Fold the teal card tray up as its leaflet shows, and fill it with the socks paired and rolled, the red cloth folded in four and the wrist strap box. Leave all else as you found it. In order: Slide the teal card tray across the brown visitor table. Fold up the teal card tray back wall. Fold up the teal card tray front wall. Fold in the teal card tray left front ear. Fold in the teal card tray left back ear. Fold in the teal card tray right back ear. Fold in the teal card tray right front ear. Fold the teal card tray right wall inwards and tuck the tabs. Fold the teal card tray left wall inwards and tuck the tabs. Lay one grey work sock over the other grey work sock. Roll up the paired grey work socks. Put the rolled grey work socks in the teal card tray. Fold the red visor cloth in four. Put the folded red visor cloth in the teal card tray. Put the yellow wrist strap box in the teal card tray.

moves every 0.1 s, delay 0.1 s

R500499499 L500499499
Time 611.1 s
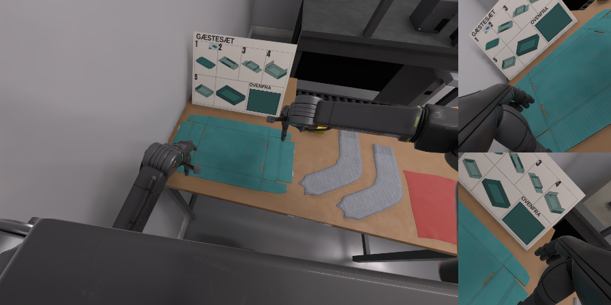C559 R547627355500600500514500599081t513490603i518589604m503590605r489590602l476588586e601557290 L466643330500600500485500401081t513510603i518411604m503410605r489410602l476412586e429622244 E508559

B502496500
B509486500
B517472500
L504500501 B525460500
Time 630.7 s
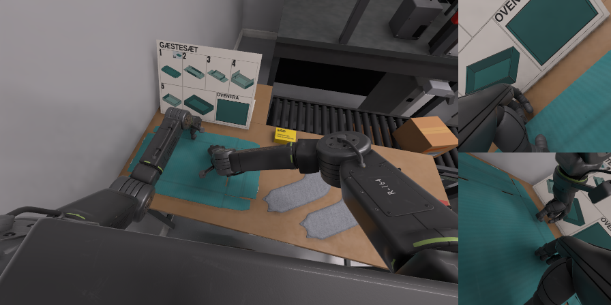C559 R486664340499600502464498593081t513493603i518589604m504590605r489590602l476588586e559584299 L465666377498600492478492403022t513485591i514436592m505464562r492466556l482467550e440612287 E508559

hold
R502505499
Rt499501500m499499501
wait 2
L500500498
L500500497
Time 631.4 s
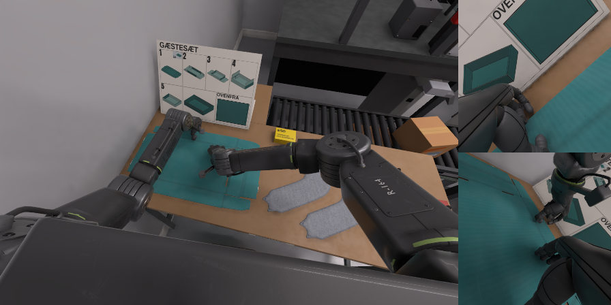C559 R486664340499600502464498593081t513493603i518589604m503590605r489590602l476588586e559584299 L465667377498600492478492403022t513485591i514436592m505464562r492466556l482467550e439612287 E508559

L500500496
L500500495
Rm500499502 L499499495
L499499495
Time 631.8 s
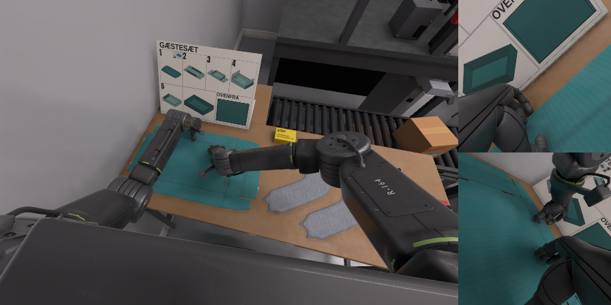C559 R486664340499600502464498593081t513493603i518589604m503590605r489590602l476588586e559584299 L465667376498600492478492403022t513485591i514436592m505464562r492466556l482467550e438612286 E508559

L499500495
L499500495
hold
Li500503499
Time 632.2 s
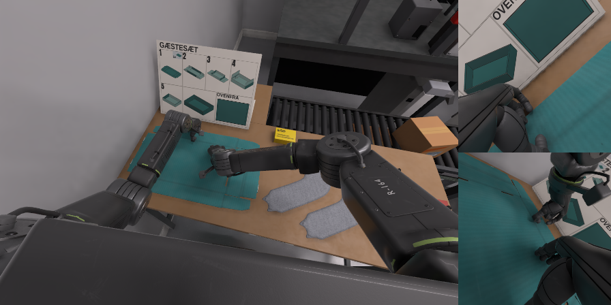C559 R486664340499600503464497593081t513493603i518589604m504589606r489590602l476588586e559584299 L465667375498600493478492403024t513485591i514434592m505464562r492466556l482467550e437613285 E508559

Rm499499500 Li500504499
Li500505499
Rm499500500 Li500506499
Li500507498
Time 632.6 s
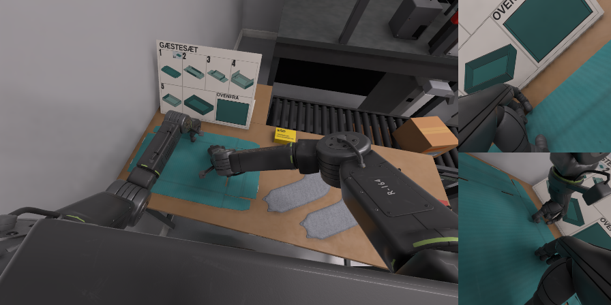C559 R486664340499600503464497593081t513492603i518589604m503589605r489590602l476588586e559584299 L465667375498600493478492403024t514485591i513433592m505464562r492466556l482467550e437613285 E508559

hold
Li500507498
hold
Li501508498
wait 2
Li501508498
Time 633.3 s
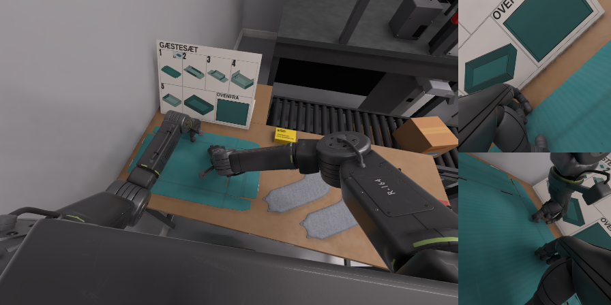C559 R486664340499600502463497593081t513492602i518589604m503590605r489590602l476588586e559584299 L464667375498600492478492403023t513485591i513435592m505464562r492466556l482467550e437613284 E508559

Rm499499501 Li501508498
Li501509498
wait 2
Rt500502501
hold
Li501508497
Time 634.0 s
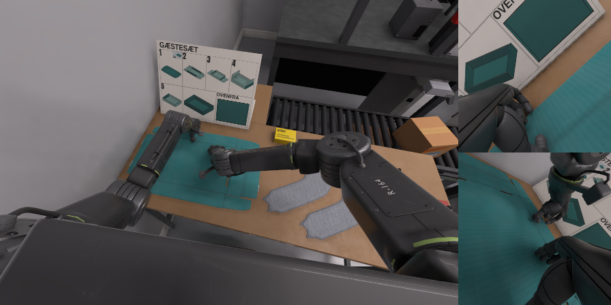C559 R486664339499600503463497593081t513492602i518589604m503589605r489590602l476588586e559584299 L464667375498600492478492403023t513485591i513436592m505464562r492466556l482467550e437613285 E508559

Li501508497
hold
Rt501502500
Rm499501500
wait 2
Rm499501501
hold
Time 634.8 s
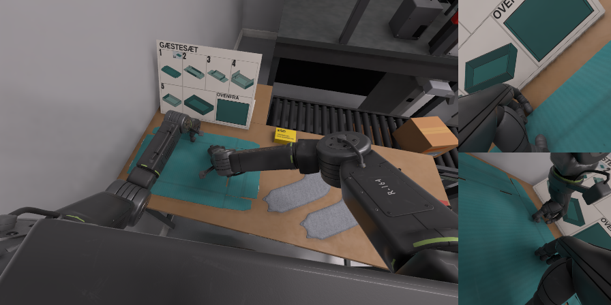C559 R486664339499600502463497593081t512491602i518589604m504589605r489590602l476588586e559584299 L464667375498600492478492403022t513485591i513436591m505464562r492466556l482467550e437613284 E508559

Rt501502501
hold
Rt502502501m499502501
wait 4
Rm498503500
hold
Li501507497
Rt502502500
Rm498503500
hold
Rm498503500
Rm498503500
Li501507498
hold
hold
hold
Rt503502501
Rm498504500
hold
Rt503502500
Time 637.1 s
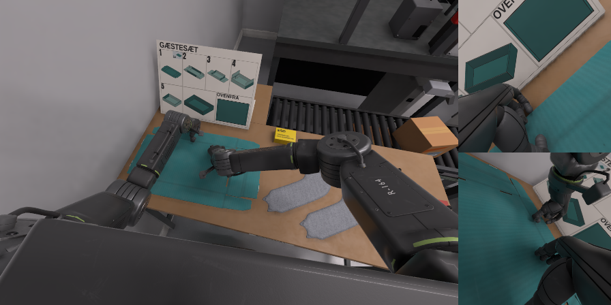C559 R486664340499600503463497593081t513491603i518589604m503590605r489590602l476588586e559584299 L464667375498600492478492403022t513485591i513436591m505464562r492466556l482467550e437613285 E508559

hold
Rm498503500
hold
hold
Rm498502500
hold
hold
Rm499501500
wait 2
Rm499500501
hold
L501499498
L501498498
Rm499500501
L501497497i501507499
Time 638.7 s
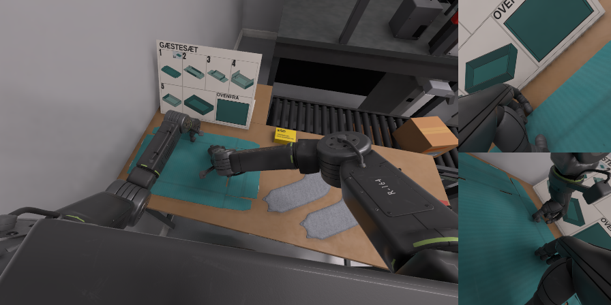C559 R486664339499600502463497593081t513491602i518589604m503591605r489590602l476588586e559584299 L464666375498600492478492403022t513485591i513436591m505464562r492466556l482467550e437613284 E508559

Rm499499501 L501497497
hold
L501498498
Li501508497
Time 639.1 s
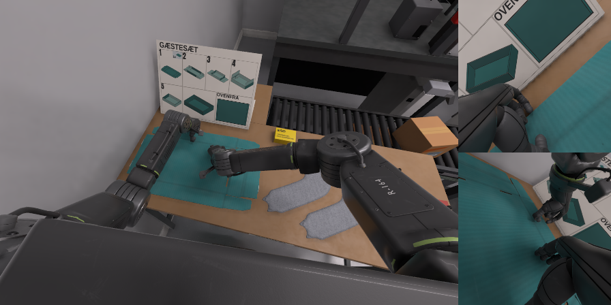C559 R486664339499600503463497593081t513491602i518589604m503591605r489590602l476588586e559584299 L464666374498600492478492403023t513485591i513436592m505464562r492466556l482467550e437613284 E508559

hold
hold
Rt502502501m499498501
Li501508496
hold
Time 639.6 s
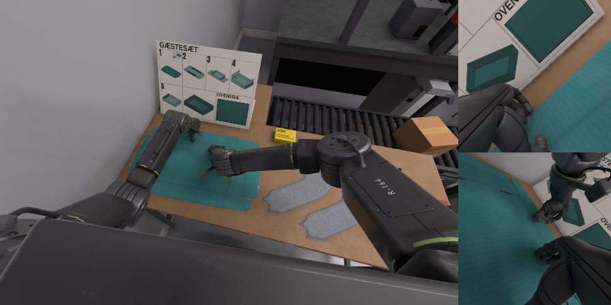C559 R486664339499600503463497593081t513491602i518589604m503590605r489590602l476588586e559584299 L464666374498600492478492403023t514485591i513436592m505464562r492466556l482467550e437613284 E508559

L500498497
L500497496i499497501
Rt502502500 L499496496i499494503
L499494495
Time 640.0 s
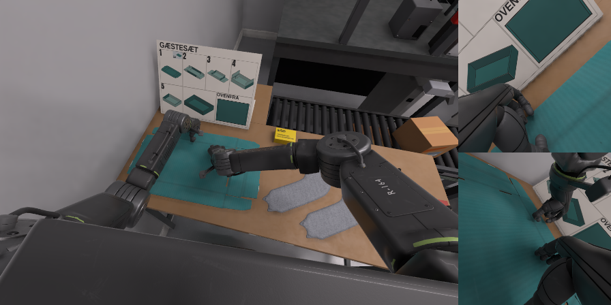C559 R486664340499600503463497593081t513491603i518589604m503590605r489590602l476588586e559584299 L464665374498600492478492403019t514485591i515442589m505464562r492466556l482467550e436614284 E508559

L499491495
L499490494
L499488493i500499500
Rt501502500m499497501 L498487492
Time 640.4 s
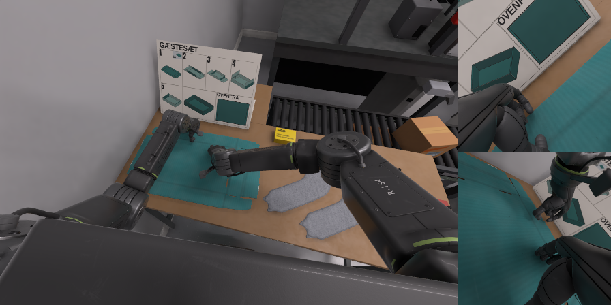C559 R486664340499600503463497593081t513491602i518589604m503590605r489590602l476588586e559584299 L464663372498600492478492403022t513485591i514437592m505464562r492466556l482467550e435614283 E508559

L498486491
L498487490
L499490491
hold
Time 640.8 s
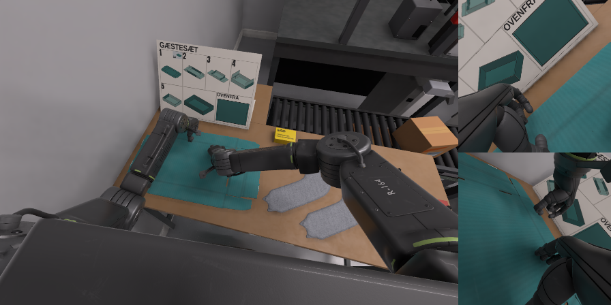C559 R486664340499600503463497593081t513491602i518589604m503590605r489590602l476588586e559584299 L463659370498600493478492403022t514485591i514436592m505464562r492466556l482467550e433615280 E508559

L500497497
hold
hold
Rm499496501
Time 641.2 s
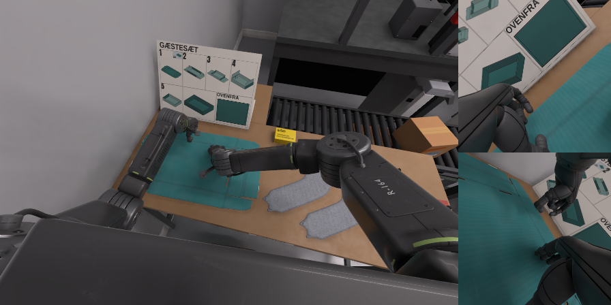C559 R486664340499600503463497593081t513491602i518589604m503590605r489590602l476588586e559584299 L463658369498600492478492403022t514485591i514436592m505464562r492466556l482467550e433615279 E508559

hold
hold
hold
hold
hold
hold
hold
hold
Rm499495502
hold
hold
hold
hold
hold
hold
hold
hold
hold
Rm499495501
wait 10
Rm499494502
hold
hold
hold
hold
hold
Rt502502501m499494501
hold
hold
hold
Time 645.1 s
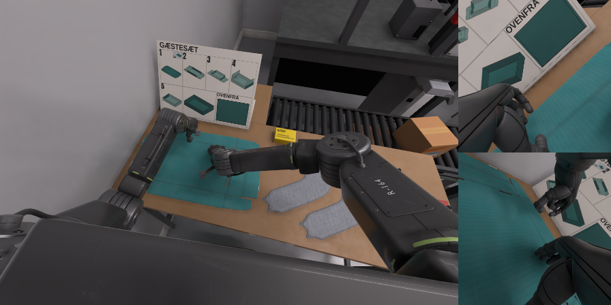C559 R486664340499600503463497593081t513491602i518589604m503590605r489590602l476588586e559584299 L463658369498600492478492403022t514485591i514436592m505464562r492466556l482467550e433615279 E508559

Rm499495501
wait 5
Rt501502500
Rm499495502
hold
hold
R502504499
R502503499
hold
hold
hold
B499500500
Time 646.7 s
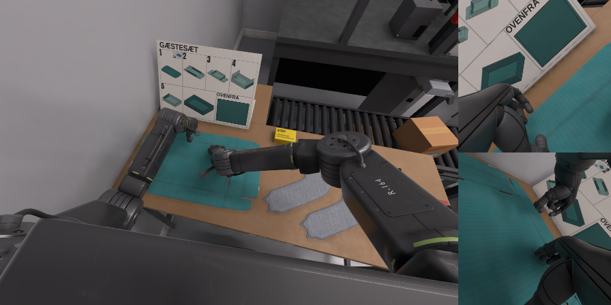C559 R486664340499600503463497593081t514492602i518589604m503590606r489590602l476588586e559584299 L463658368498600492478492403022t514485591i514436592m505464562r492466556l482467550e433615279 E508559

B491501499
B477503497
R501503496m500494501 B461506494
Rm501492501 B450507493
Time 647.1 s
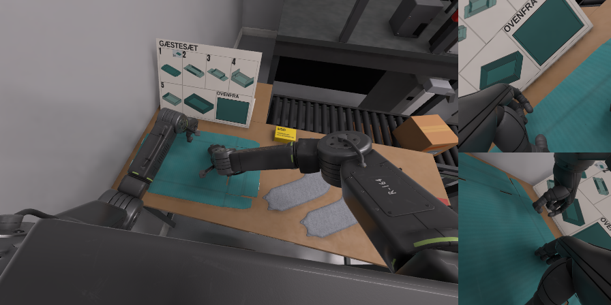C560 R486663339499600502464498593081t512494603i518589604m502592605r489590602l476588586e559583296 L463658367498600492478491403022t514485591i514436592m505464562r492466556l482467550e432615276 E508559

Rt503499500m502491501 B443508492
B444508492
B451507493
Rt500499501 B464505495
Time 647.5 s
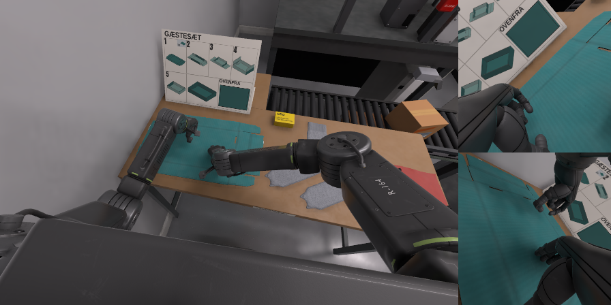C559 R486663339499600503464497593081t514494603i518589604m502588605r489590602l476588586e559584296 L463657368498600492478492403022t514485591i514436592m505464562r492466556l482467550e432615276 E508559

Rt499498501m501496501 B480503497
Rt498497501m501497501
hold
Rm502498501
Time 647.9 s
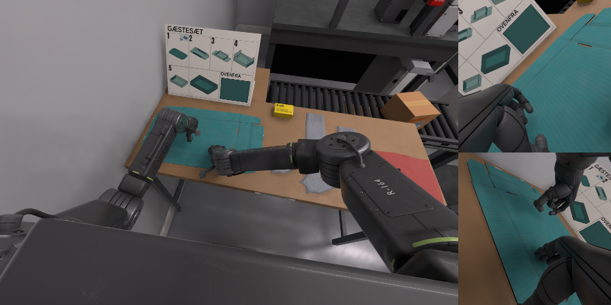C559 R486664341499600503464497593081t514491603i518589604m503587605r489590602l476588586e559584300 L463657369498600493478492403022t514485591i514436592m505464562r492466556l482467550e433615281 E508559

Rm501501501
Rm500503501
Rm499504500
R501503499m499504500
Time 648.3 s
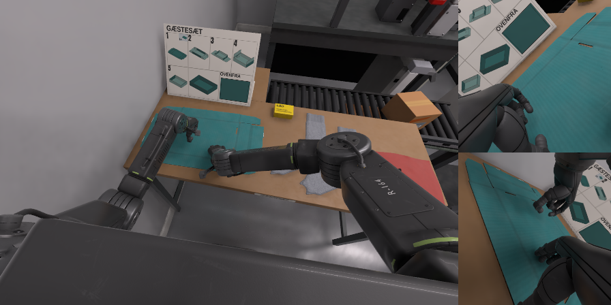C559 R486664340499600503464496593081t513490603i518589604m504585606r489590602l476588586e559584299 L463658368498600492478492403022t514485591i514436592m505464562r492466556l482467550e433615279 E508559

Rm499505500
hold
Rm499506500
Rm499506500
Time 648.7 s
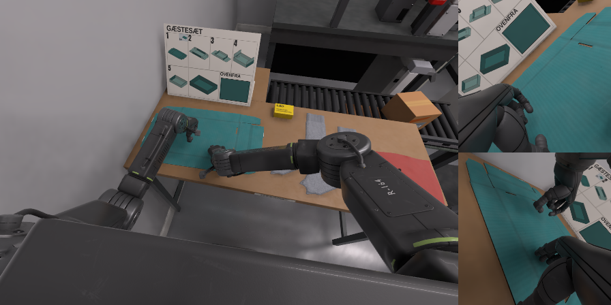C559 R486664340499600503464497593081t513490603i518589604m504587605r489590602l476588586e559584299 L463658368498600492478492403022t514485591i514436592m505464562r492466556l482467550e433615279 E508559

hold
Rm500505500
R500500499500500500500m500504500
Lt504498501i500497502m500500501
Lt523485503i500483506m500499515r500501506l500500501
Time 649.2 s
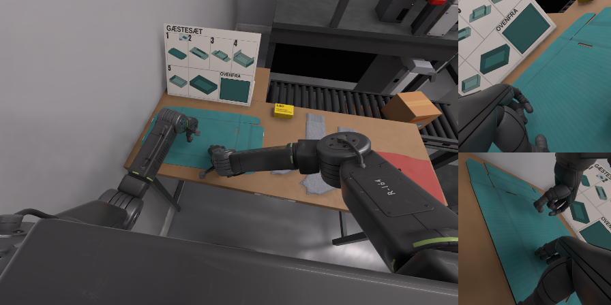C559 R486664340499600503464497593081t513490603i518589604m503592605r489590602l476588586e559584299 L463658368498600492478492403022t514485591i514436592m505464562r492466556l482467550e433615279 E508559

R501499499m499500500 Lt539468496i503460501m498472540r498490531l499499516
R501499499m500499500 Lt539452484i505454493m498427535r494453545l493479535
Rm500498500 Lt519446472i508464487m499411508r494416522l484443529
Rt500499500m501497500 Lt498455473i507483489m501433484r496425500l485432506
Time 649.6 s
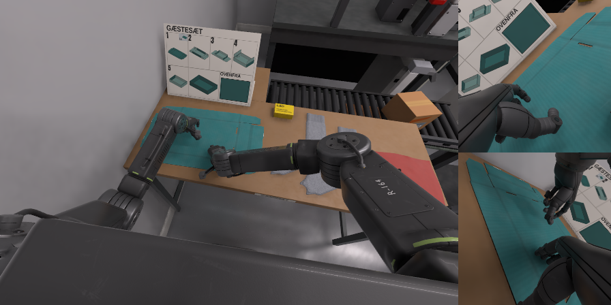C559 R486664339499600503464497593081t513490603i518589604m503593605r489590602l476588586e559584298 L463658368498600492478492403023t543467593i514409597m504454592r491465575l482468559e433615279 E508559

Lt490472481i504492493m501479488r499457483l489456493
Rm500498500 Lt494489491i502499499m500497497r500486489
Lt496498499i499514508m500510507r500498497l499498498
Lt501503503i498536511m500528510r501516508l501506503
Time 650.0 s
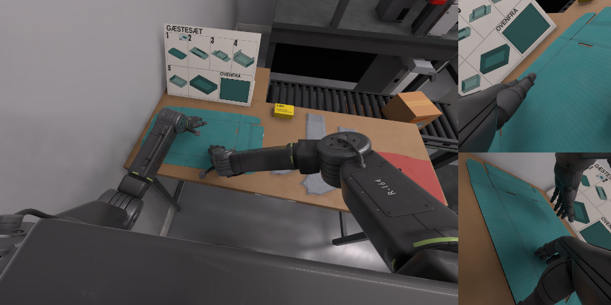C559 R486664339499600503464497593081t513489603i518589604m504591605r489590602l476588586e559584298 L463658368498600492478492403022t551414562i522382584m504378592r485383586l466404578e433615279 E508559

Lt502504505i498544503m501544505r503539510l504522506
Lt504505504i498535495m501539498r503542504l506531503
Lm500525492r502533496l505530496
Ll503517494
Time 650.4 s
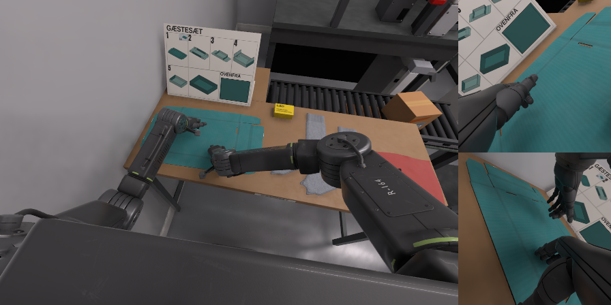C559 R486664339499600503464497593081t513489603i518589604m503590605r489590602l476588586e559584298 L463658368498600492478492403000t553418566i520426591m504419599r488416595l470424584e433615279 E508559

Lr500507497
Lr500504498l501503498
R501493500
R502484501499499499500
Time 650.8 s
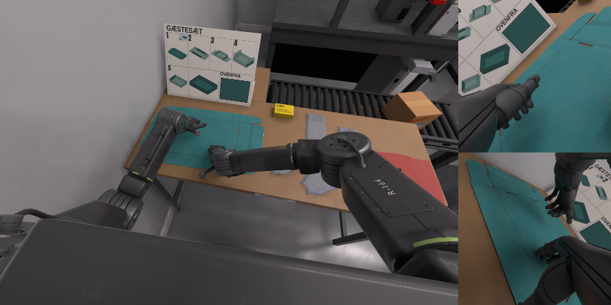C559 R486664339499600503464497593081t513489603i518589604m503590605r489590602l476588586e559584298 L463658368498600492478492403000t554420567i519432588m504429593r489433590l473441577e433615279 E508559

R505476506495496498500
R510474512491492495500
R514475518487489493500
R516476522484487492500
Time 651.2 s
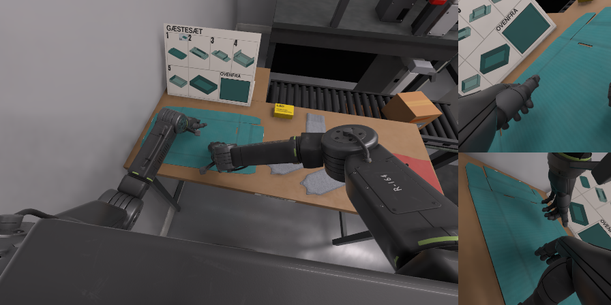C559 R487659341501600499461501592081t513489603i518589604m503590605r489590602l476588586e561579301 L463658368498600492478492403000t554420567i519432588m504429593r489434589l473442577e433615279 E508559

R515478522485488493500
R512480518487490494500
R508486512
R504491506495496498500
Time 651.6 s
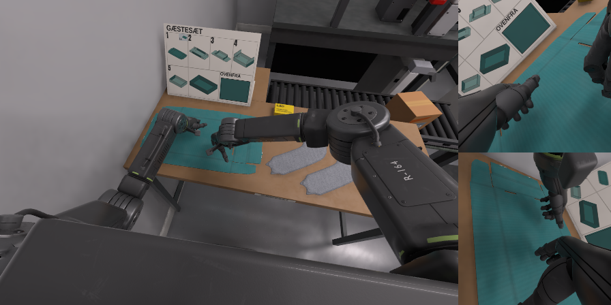C559 R491653346509599486451517586081t513489603i518589604m503590605r489590602l476588586e559569304 L463658368498600492478492403000t554420567i519432588m504429593r489434589l473442577e433615278 E508559

hold
hold
hold
hold
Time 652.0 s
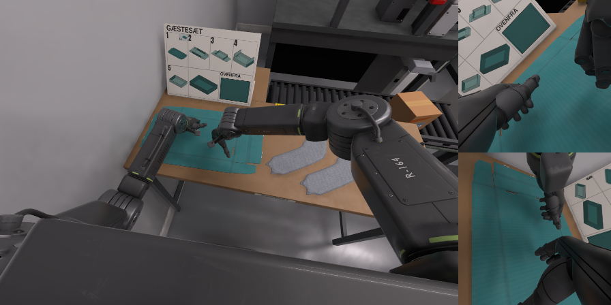C559 R493650348512597481448523582081t513489603i518589604m503590605r489590602l476588586e558567305 L463658368498600492478492403000t554420567i519432588m504429593r489434589l473442577e433615278 E508559

hold
Rt506504501i500503499m500501500
Rt529521501i501508497m500507499r500503499
Rt548546490i503521488m500519496r499510496l498504498
Rt544568473i504527481m500530488r497524487l494509493
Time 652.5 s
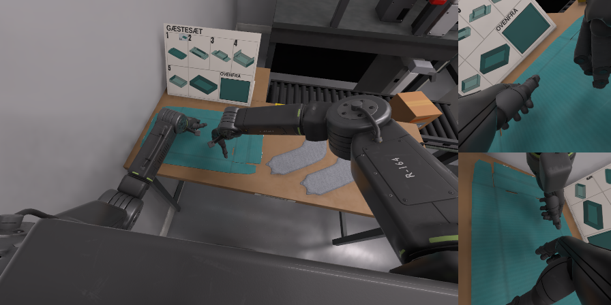C559 R493650348512597481448523582081t521494605i518592603m503591605r489590602l476588586e558567305 L463658368498600492478492403000t554420567i519432588m504429593r489434589l473442577e433615278 E508559

Rt514576461i504523481m501530483r496526483l492512490
Rt490558466i502514486m501516489l492511489
Ri501505494m500509492r498510490
Rt487511495m500504495
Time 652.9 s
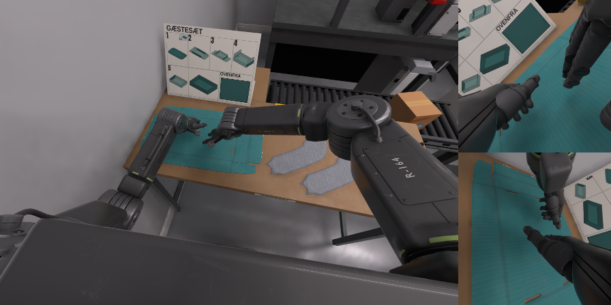C559 R493650348512597481448523582029t558580565i522618584m504625590r486618585l468599577e558567305 L463658368498600492478492403000t554420567i519432588m504429593r489434589l473442577e433615278 E508559

Rt492504499r500499501l499504496
Ri499493507r502491509
hold
hold
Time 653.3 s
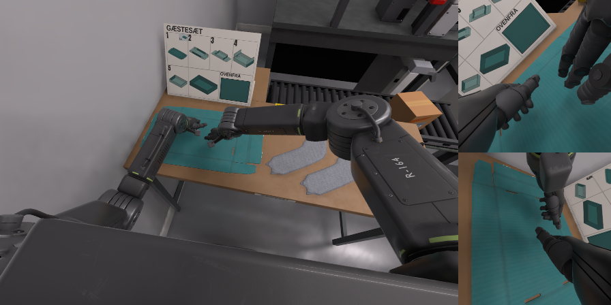C559 R493650348512597481448523582022t547587563i522615588m504628586r486616588l467602574e558567305 L463658368498600492478492403000t554420567i519432588m504429593r489434589l473442577e433615278 E508559

Ri499497502
hold
hold
hold
hold
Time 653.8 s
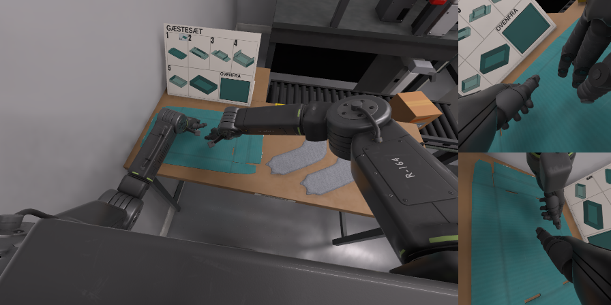C559 R493650348512597481448523582020t546587563i521610592m504628585r487612591l467602573e558567305 L463658368498600492478492403000t554420567i519432588m504429593r489434589l473442577e433615278 E508559

hold
hold
hold
R501499498
R502498497
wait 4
R499509500
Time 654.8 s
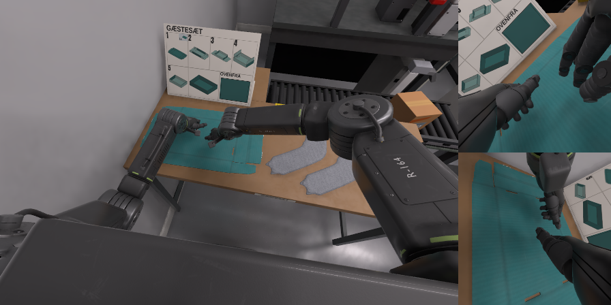C559 R493650348512597481448523582020t547587563i520610592m504628585r487612591l467602573e559567305 L463658368498600492478492403000t554420567i519432588m504429593r489434589l473442577e433615278 E508559

R497518502
R495526504499500500500e483524493
R495528505e482529491
R496526503e484529490
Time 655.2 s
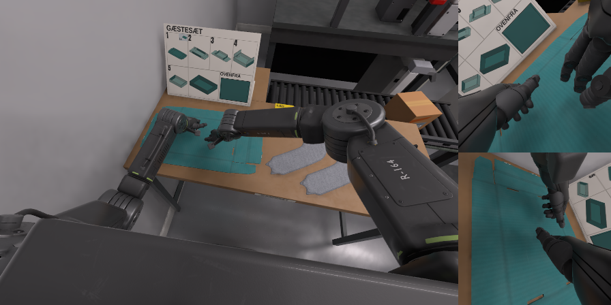C559 R493653349512597481448523582020t547587563i520610592m504628585r487612591l467602573e556570304 L463658368498600492478492403000t554420567i519432588m504429593r489434589l473442577e433615278 E508559

R498522502e488525490
R499517500e491520492
R500513498e494517493
R500508493e500513495
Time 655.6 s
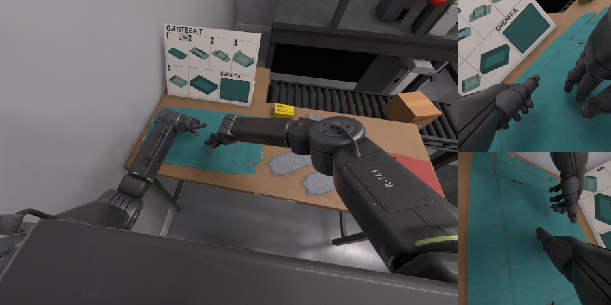C559 R491661350513597479448524582020t547587563i520610592m504628585r487612591l467602573e553578302 L463658368498600492478492403000t554420567i519432588m504429593r489434589l473442577e433615278 E508559

R499504489e504510496
R499502485e507509496
R499501483i501496503r501497502e508508496
R498501482i502494505r501496503e507507497
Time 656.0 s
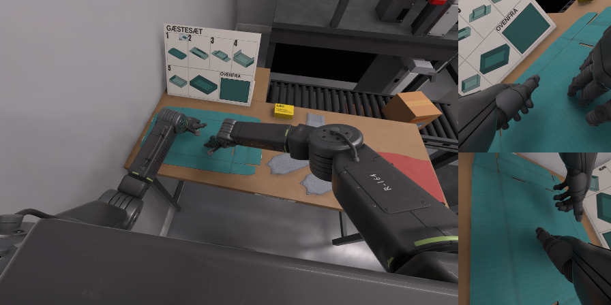C559 R491663348512597480448523582021t547587563i520612590m504629585r487613590l467602573e553581300 L463658368498600492478492403000t554420567i519432588m504429593r489434589l473442577e433615279 E508559

R498501482r501494504
R499501486i502494505
Rr501495503
Ri501496503
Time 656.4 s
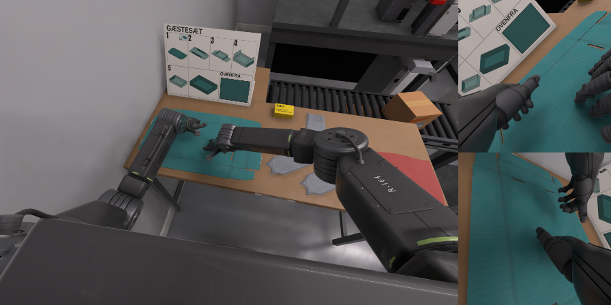C559 R490663344512597481448522582020t546587563i521609593m504629585r487610592l467602573e556582300 L463658368498600492478492403000t554420567i519432588m504429593r489434589l473442577e433615279 E508559

Ri501498502r500499501
Ri501500500r500501500
Ri500504496r500503499
Ri500506495r500503498
R500501493i500506494r499504497
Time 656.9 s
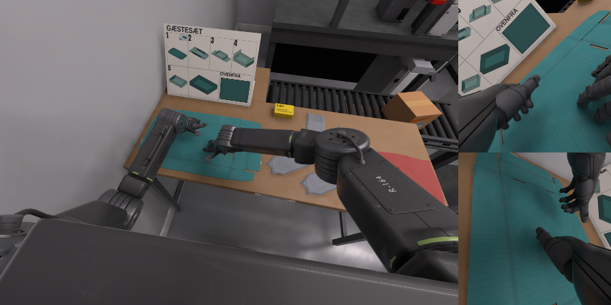C559 R490663343512597481448522583020t547587563i521610592m504629585r487611592l467602573e557582300 L463658368498600492478492403000t554420567i519432588m504429593r489434589l473442577e432615279 E508559

R500501489i500506494
R498501482i500505494r500500499
R498500476i501505494r501497501
R497500471r503495503
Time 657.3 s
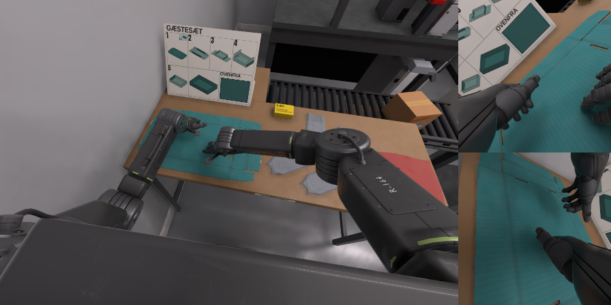C559 R490663342512597481448523582022t547587563i520615588m504629585r485615589l467602573e557582299 L463658368498600492478492403000t554420567i519432588m504429593r489434589l473442577e433615279 E508559

R497500468r504491506
R497500468r504490508
R497500468m500500501
R497501468r501493506
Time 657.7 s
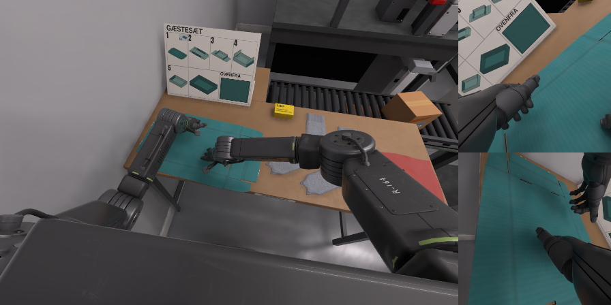C559 R488663334512597481448523582023t546587563i521617586m504629585r488612590l467602573e560583299 L463658368498600492478492403000t554420567i519432588m504429593r489434589l473442577e433615279 E508559

R497501467r499493505
R497502467r497495504
R497501468r497496503
R497501472r498498501
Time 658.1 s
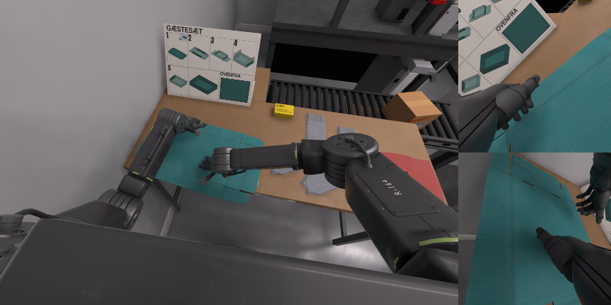C559 R487663324512598482448522583024t546587563i521617586m504629586r486610593l467602573e562585298 L463658368498600492478492403000t554420567i519432588m504429593r489434589l473442577e433615279 E508559

R498501477r501498500
Rr504501498
R500501491r507501498
Rr509500499
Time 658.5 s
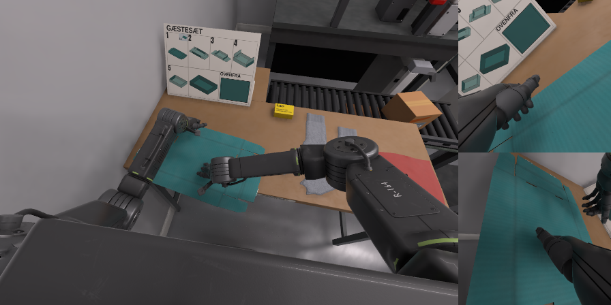C559 R486663317512597481448523582024t546587563i521617586m504629586r485611591l467602573e563586297 L463658368498600492478492403000t554420567i519432588m504429593r489434589l473442577e433615279 E508559

Rr508499501
Rr505498503
Rr499495505
Rr493495506
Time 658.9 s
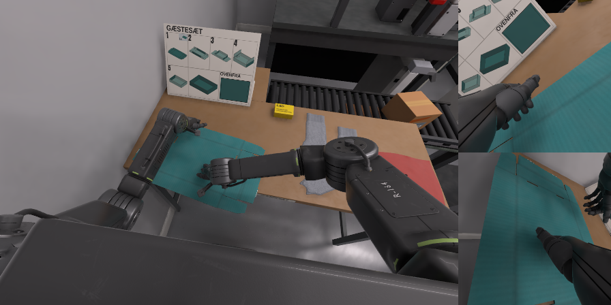C559 R486663316512597480448523582024t546587563i521617586m503630585r492613590l467602573e563586297 L463658368498600492478492403000t554420567i519432588m504429593r489434589l473442577e433615279 E508559

Rr489493506 L500500503
Rr488492505 L499502512501499500500
Rr488498500 L498505521502499500500
Rr491504494 L498506527503499500500
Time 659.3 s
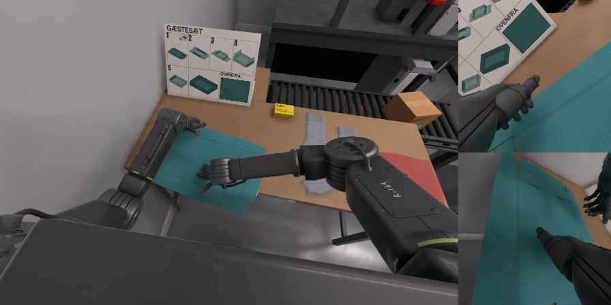C559 R486663316512597481448523582024t546587563i521617585m503629586r484611593l467602573e563586297 L463658369498600492478492403000t554420567i519432588m504429593r489434589l473442577e433615280 E508559

Rr499505494 L498507530503499500500
Rr508506494 L498506530503499499500
Rr513502498 L497507527503499499500
Rr513498502 L498508521
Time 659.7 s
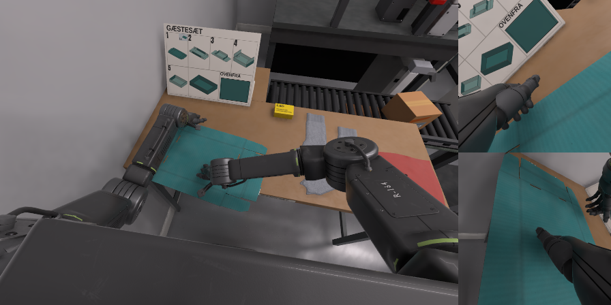C559 R486663316512597480448523582024t546587563i521617585m504630585r478614588l467602573e563586297 L462660377499600494479494402000t554420567i519432588m504429593r489434589l473442577e436612286 E508559

Rr504496504 L498509514502499500500
Rr498496504 L500509507
Rr494495505 L500508503
Rr492493506 L500508499
